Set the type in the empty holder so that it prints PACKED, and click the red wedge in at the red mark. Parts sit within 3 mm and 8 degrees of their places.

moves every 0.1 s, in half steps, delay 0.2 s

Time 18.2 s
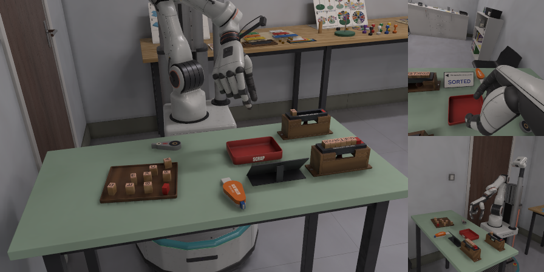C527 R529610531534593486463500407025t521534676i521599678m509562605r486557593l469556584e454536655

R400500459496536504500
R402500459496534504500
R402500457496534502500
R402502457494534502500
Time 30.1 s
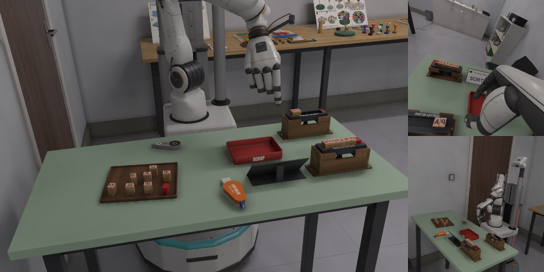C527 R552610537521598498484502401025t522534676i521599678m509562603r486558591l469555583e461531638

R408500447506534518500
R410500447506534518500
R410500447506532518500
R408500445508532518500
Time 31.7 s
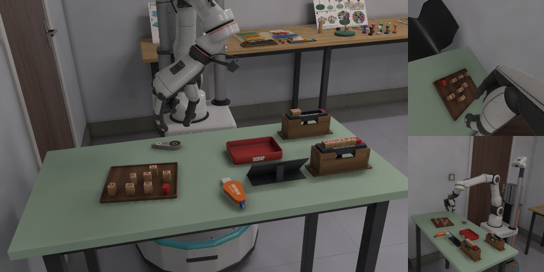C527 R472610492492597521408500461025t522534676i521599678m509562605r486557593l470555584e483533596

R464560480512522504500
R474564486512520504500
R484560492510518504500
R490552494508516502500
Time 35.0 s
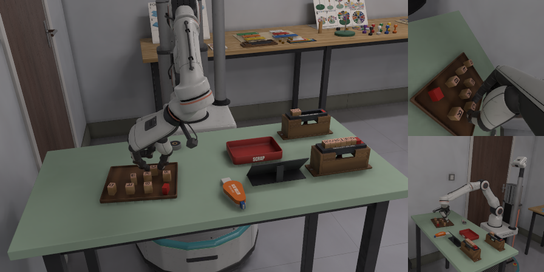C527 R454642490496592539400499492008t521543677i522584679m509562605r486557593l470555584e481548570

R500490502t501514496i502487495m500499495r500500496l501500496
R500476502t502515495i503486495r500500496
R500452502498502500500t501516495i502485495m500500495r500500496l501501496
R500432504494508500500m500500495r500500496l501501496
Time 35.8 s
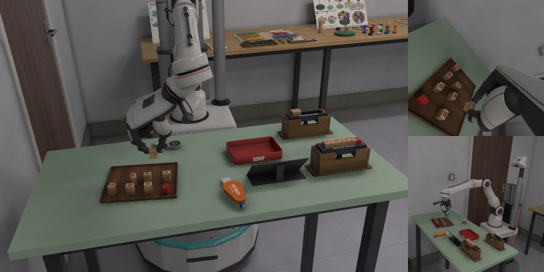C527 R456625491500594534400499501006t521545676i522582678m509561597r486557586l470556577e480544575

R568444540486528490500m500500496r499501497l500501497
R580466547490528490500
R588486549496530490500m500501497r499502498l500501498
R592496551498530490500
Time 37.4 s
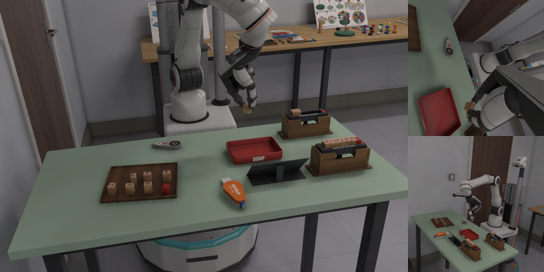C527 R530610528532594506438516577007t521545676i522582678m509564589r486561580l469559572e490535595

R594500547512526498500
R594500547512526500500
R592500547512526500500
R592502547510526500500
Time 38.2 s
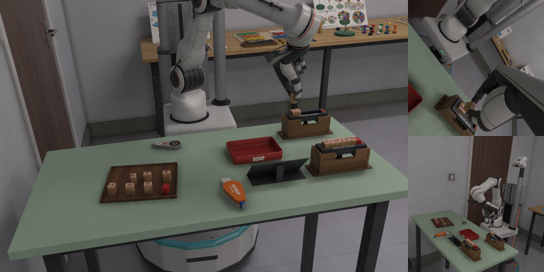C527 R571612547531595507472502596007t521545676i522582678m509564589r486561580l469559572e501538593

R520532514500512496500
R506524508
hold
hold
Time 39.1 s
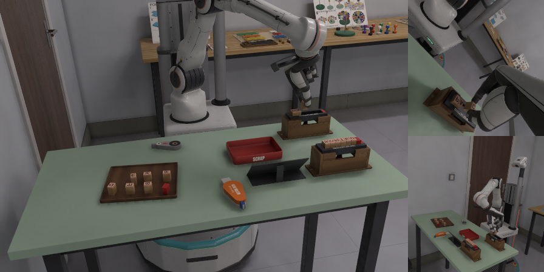C527 R579620551532594505482501598007t521545676i522582678m509564589r486561580l469559572e503539593

R498504504500504500500
R498506504
R496508502t503516496
R496510500
R496508500
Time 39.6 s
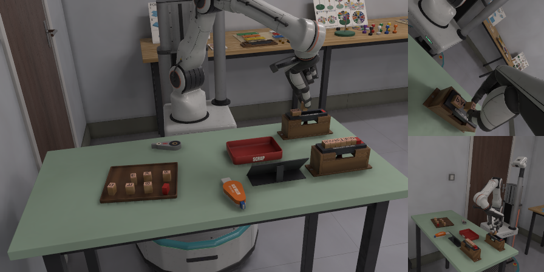C527 R579621551532594505484501599007t521545676i522582678m509564589r486561580l469559572e503539594

R498508502
R498508502
R496510502
R496510500
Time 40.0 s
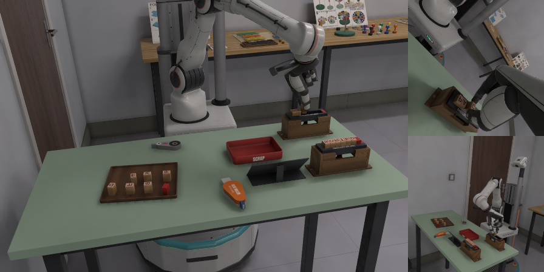C527 R579623551533594505484501599007t522545676i522582678m509564589r486561580l469559572e503539593

R498508500
R498508502
R496508502
R494506500
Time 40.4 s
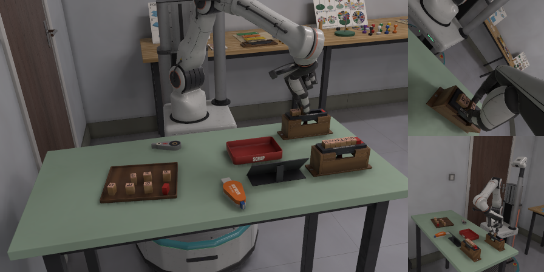C527 R579626551532594505484501599007t522545676i522582678m509564589r486561580l469559572e503539593

R494504500
R498498502
hold
hold
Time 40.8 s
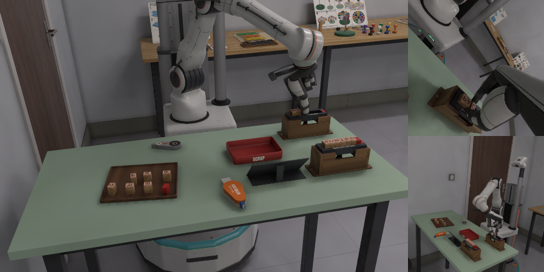C527 R579627551533594505484500599007t522545676i522582678m509564589r486561580l469559572e503539593

hold
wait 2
R496500500500502494500t501514496i502487496
R496500500500502490500t500506498i501494498
R496498500500500494500t500499500i500501500
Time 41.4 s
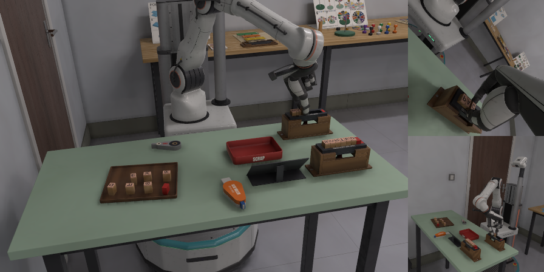C527 R579627551533594505484501599007t522545676i522582678m509564589r486561580l469559572e503539593

Rt500499500
Rt500499500i500502500
Rt500498500
R498488502t500496500i499504500
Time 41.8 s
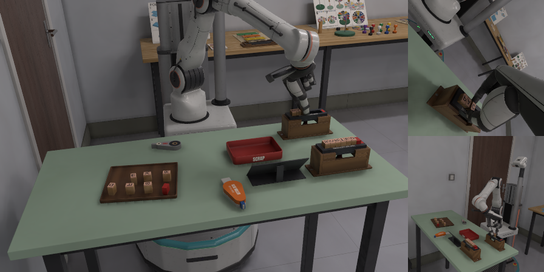C527 R579626551536593505485501599010t522543677i522584678m509564589r486561580l469559572e502538593

R496474500t500491500i499513500m500497505r500497504l501498505
R492452498500498502500t500491500i499514500m500499505r500496506l500498504
R482438492500498506500t500495500m500499510r500497509l501497508
R460438480498500510500t500499500m500500507r500499505l500499505
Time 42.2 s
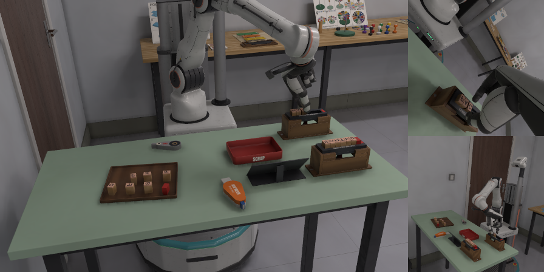C527 R578623551536593505485501599020t522536677i522592678m509562592r486559582l469558575e501538594

R436450466498502512500t500501500m500500504r500500503l501500505
R418466455496504514500m499500503r500500503l501500502
R410484451496504516500i500499500m499500503l501500502
R406494449496504518500r500500503l500500502
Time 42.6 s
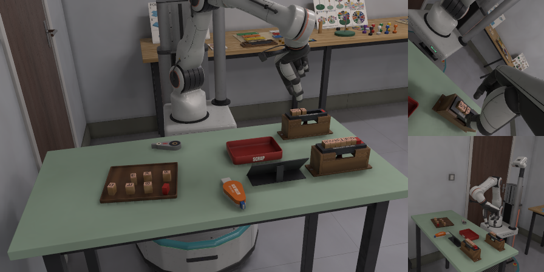C527 R568611545530595503485501599026t522534677i521599678m509562599r486557589l469557581e499537594

R406500447496504518500m500500503r500500503l500500502
R406500447494504516500m500500503l500499502
R406500449494504516500m500500503l501499501
R402500449494504518500
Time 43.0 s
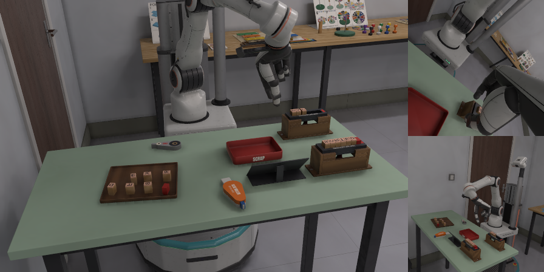C527 R547610534520598499488503599025t522534677i522599678m509562603r486557593l469556584e495537592

R404502449494504518500
R406500449492504516500
R404500449492504516500
R404500449494504516500
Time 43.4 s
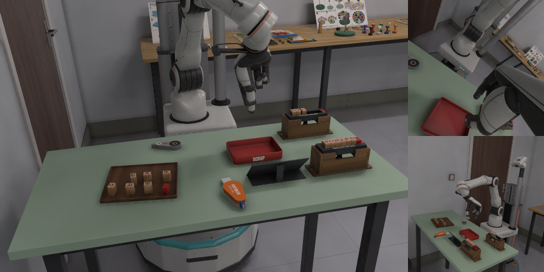C527 R527610522509599495491506599025t522534677i522599678m509561605r486557593l470555585e491537589

R404500447494504518500
R404502447492502518500
R408500451492502516500
R406500451494502518500
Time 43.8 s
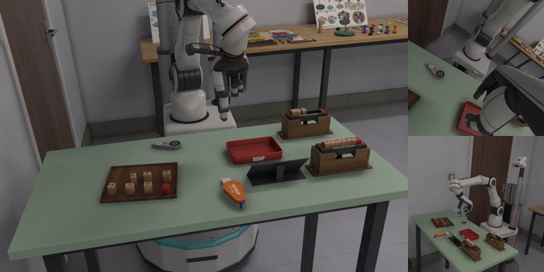C527 R506610510498599490493510599025t522534677i522599678m509561605r486557594l470555584e488539585

R404500447494502518500
R408500449494500518500
R406500449494500518500
R408502449494502518500
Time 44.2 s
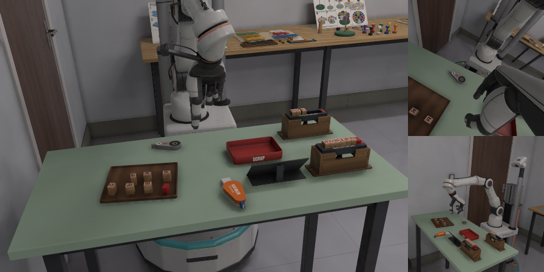C527 R485610499487598486493513599025t522534677i522599678m509561605r486557594l470555584e484542578

R408508449496502518500
R414524451500500520500
R422544453504500520500
R442564464508502518500
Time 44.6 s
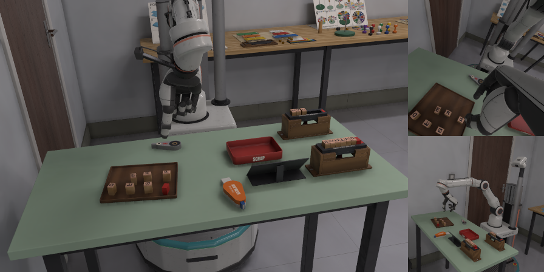C527 R465612488475595484492514599025t522534677i522599678m509561605r486557594l470555584e481548570

R460576474512502516500
R480576484512502512500
R492564490510502510500
R498542496506502506500
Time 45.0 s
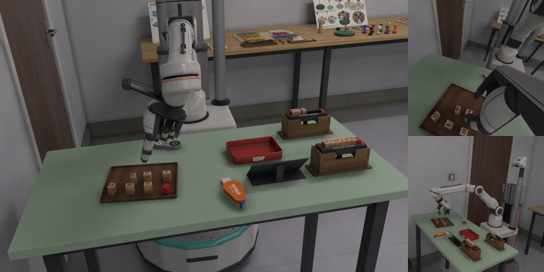C527 R453626481463593493493505600025t522534677i522599678m509561605r486557594l470555584e479560557

R500524498504502504500
R500508500
hold
hold
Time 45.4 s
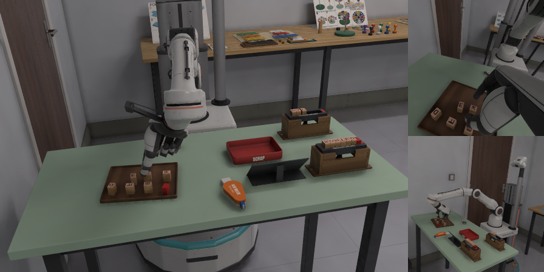C527 R452635480459591498495500600025t522534677i522599678m509561605r486557594l470555584e480568551

R500506508
R502516514
R502520516498500498500
R502518516
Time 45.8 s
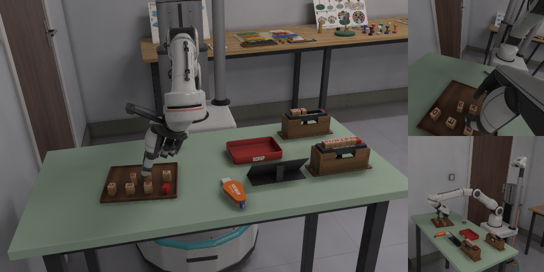C527 R452636481459591498494500600025t522534677i522599678m509561605r486557594l470555584e480568551

R502516512
R502516508
R500514506
R498510504
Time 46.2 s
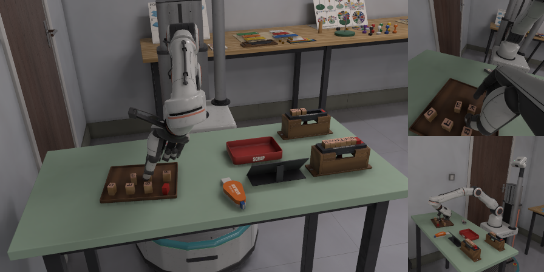C527 R453641483460592497494501600025t522534677i522599678m509561605r486557594l470555584e480565554

hold
R500500502
hold
hold
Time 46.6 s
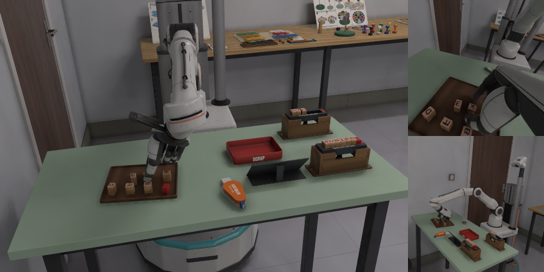C527 R453643484460592497494501600025t522534677i522599678m509561605r486557594l470555584e480565553

R498498500t500503500i500496500
R498500498t500505500i500494500
R498500496i500494500
R500500496t500504500i500494500
Rt500504500i500494500
Rt499504500i500494500
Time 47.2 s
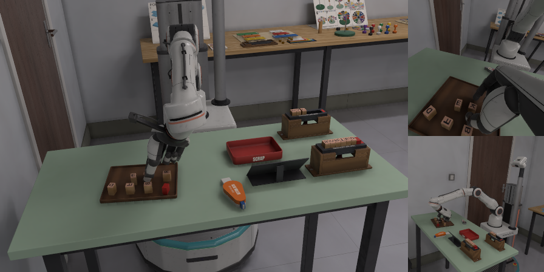C527 R453643483460592497495501600018t522538677i522594678m509561605r486557594l470555584e480565553

Rt499504500i500493500
Rt499504500i500493500
Rt500504500i500493499
Rt500504500i501493499
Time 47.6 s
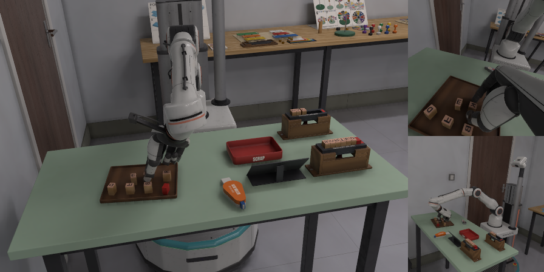C527 R453643482460592497494501600010t521543677i522587679m509562605r486557594l470555584e480566553

Rt500504500i501494500
Rt500502499i500498499
Rt501508498i501493497m500500497r500500498l500500498
Rt501513496i502488495m500500495r500500496l501500496
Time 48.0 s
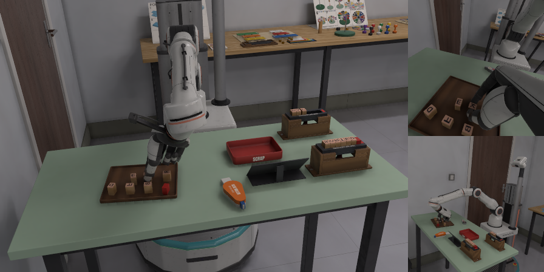C527 R453643482460592497494501600004t521546677i523581679m509562605r486557594l470555584e480566553

R498496502t501515496i502486495r500500496
R498492502m500500495r500500496l501501496
R498492502500504500500t502514496m500500496r500500496l501501496
R498494502500510500500m500500496r500500496
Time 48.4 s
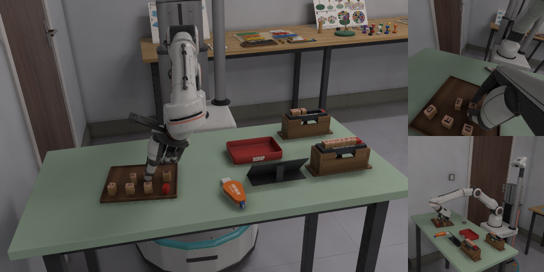C527 R453643482460592497494501600002t521547676i523580678m509562601r486557590l470556581e480566553

R498496504500518500500m500500496r500501496l500501497
R498498504500524500500m500500496r499501496l500501497
R494500504500528500500m500500496r499501496l500501497
R494500506498526500500m500500496r499501497l500501497
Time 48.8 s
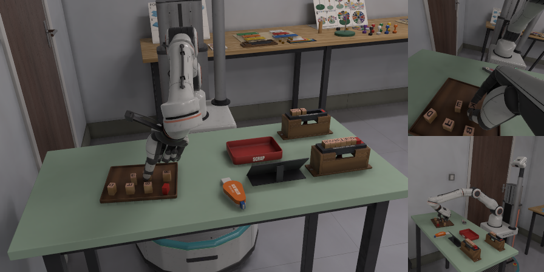C527 R452641483460592500502501600002t521548676i523580678m509562596r486557585l470557577e479568551

R496500506498516500500m500500496r500502498l500501498
hold
Rm500501498r500502498l500501499
hold
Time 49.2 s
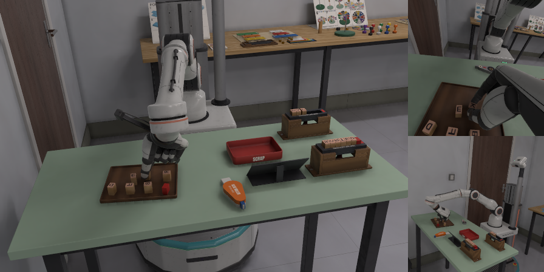C527 R452642484461592507520501598002t521548676i523580678m509563591r486558581l469558573e476572549

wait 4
R500498504
hold
hold
hold
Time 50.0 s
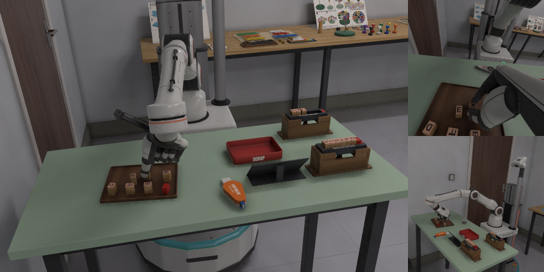C527 R452642484461592507520501598002t521548676i523580678m509564590r486560580l469559572e475571549

Rt501507498i501493498
Rt501500500i500499500
Rt500499500i500501500
Rt500498500i500501500
Rt500498500i500502500
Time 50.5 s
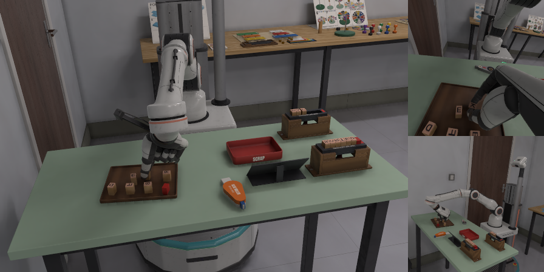C527 R452642484461592507520501598004t521547676i523581678m509564590r486560580l469559572e476571549

Rt500498500i500503500
Rt500492500i499511500m500498504r500500504l501497503
Rt500488500i498516500m500496506r500498505l501496505
Rt500491500m500499510r500496507l501497508
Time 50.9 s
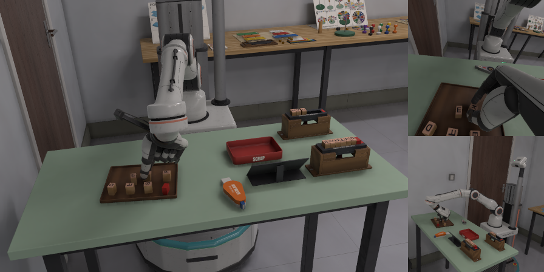C527 R452642484461592507520501598008t521544677i523583678m509564590r486560580l469559572e476571549

Rt500496500m500500506r500498508l501499506
Rm500500504l501499504
Rm500500503r500501505l501500503
Rm500500503r500500503l500500503
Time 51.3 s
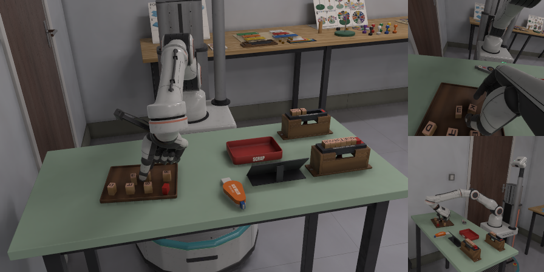C527 R452642484461592507520501598025t521534677i521599678m509561599r486557589l470555581e476571549

R500496502498500500500m500500503r500500503l500500502
R500486504496496500500m499500503l500500502
R500470506494492500500m499501503
R500468506496482500500
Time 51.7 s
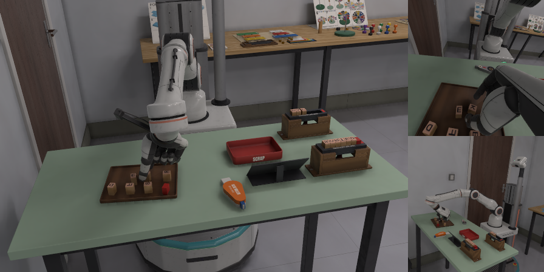C527 R452641484460592506519502598024t521534677i521599678m509560602r486557593l470555584e476571549

R500478506500472500500m500501502
R500490506502466502500
R500492504504464502500
R500492504504464502500
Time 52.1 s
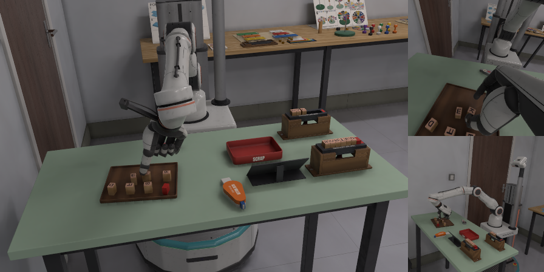C527 R451636484460592497503504600025t521534677i521599678m509561604r486557594l470555585e477564554

R502494506504464500500
R500494506504464500500
R500492504502464502500
R500492504502464500500
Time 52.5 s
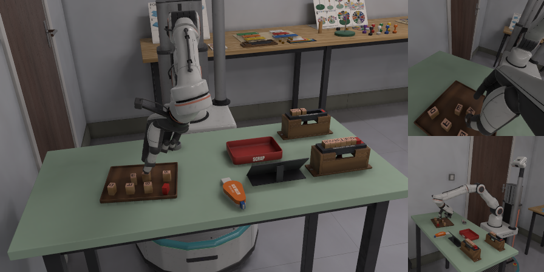C527 R452635485462592489475501597025t521534677i521599678m509561605r486557594l470555585e481556560

R500492506502464500500
R500494506500464500500
R500494504500466500500
R500494504500466500500
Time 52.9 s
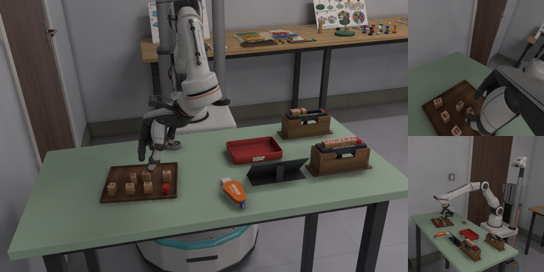C527 R452634485466592480448499586025t521534677i521599678m509561605r486557594l470555585e483549569

R502494504500464500500
R502496504498464500500
R500496504498464500500
R500496504500464500500
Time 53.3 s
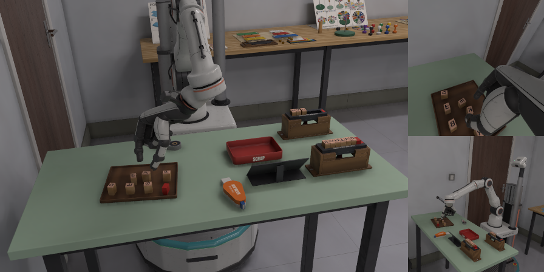C527 R453633484472592471427499568025t521534677i521599678m509561605r486557594l470555585e483542578

R500496502500464500500
R500500502500468500500
R500500502500472500500
R502500502500480500500
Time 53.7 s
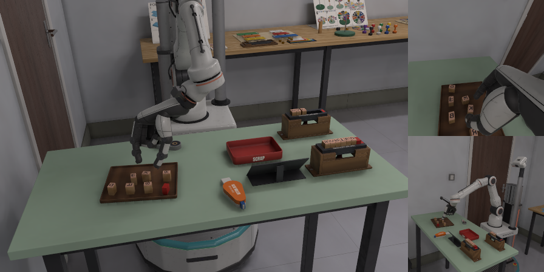C527 R453633484481592465411499546025t521534677i521599678m509561605r486557594l470555585e482536589

R502502502500490500500
R502506500500496500500
hold
hold
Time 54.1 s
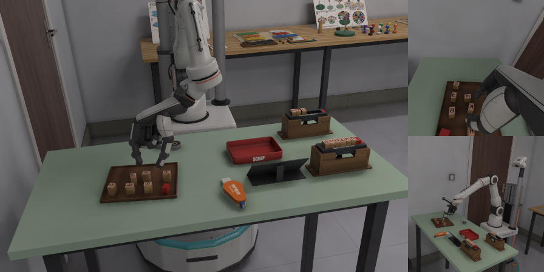C527 R454634484486592463406499534025t521534677i521599678m509561605r486557594l470555585e481534594

hold
R490506504498496500500
R480514506498492500500
R476520508498490500500
R478518508500488500500
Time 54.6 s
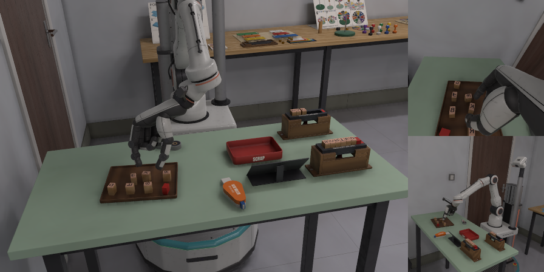C527 R453636484487592462405499532025t521534677i521599678m509561605r486557594l470555585e481534594

R482518506500490500500
R488518504
R496514502
R498508502500500500500
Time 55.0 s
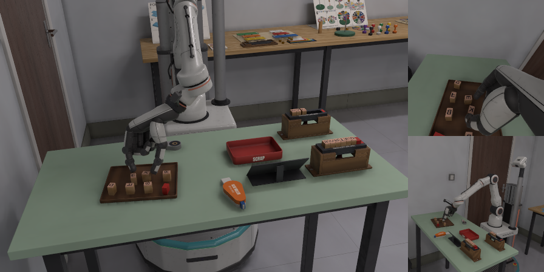C527 R449640485490591461403500524025t521534677i521599678m509561605r486557594l470555585e479533596

hold
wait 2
R502500500t500505500i500494500
R504500500
R504500500t500505500i500494500
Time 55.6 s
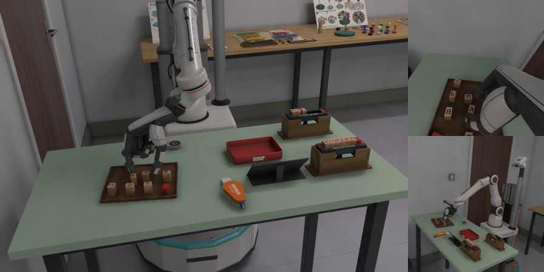C527 R448642485490591461403500524025t521534677i521599678m509561605r486557594l470555585e479533596

R504500500t500504500i500494500
R504500500t500504500i500494500
R506500502t500504500i500493500
R504500502t500504500i501493500
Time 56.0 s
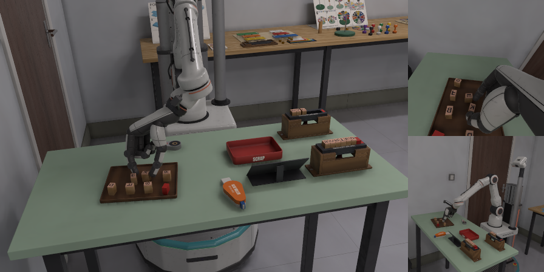C527 R449642485490591461403500524016t521540677i522593678m509561605r486557594l470555585e479534595

R504500500t500504500i501493500
Rt500504500i501493500
Rt500503499i500495498
Rt500508497i501490496m500500497r500501497l501501497
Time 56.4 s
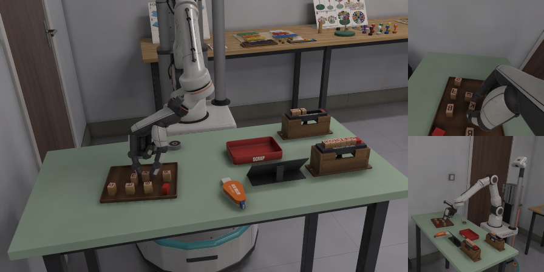C527 R450642485490591461403500524008t521544677i522585679m509561605r486557594l470555585e480534595

R500498502t501514495i502486494m500499495r500500496l501501496
R498488502t501516495i502486495m500500495r500500496
R498472502500498498500m500500495r499500496l501501496
R498448502500492498500t501515496m500500495r499500496
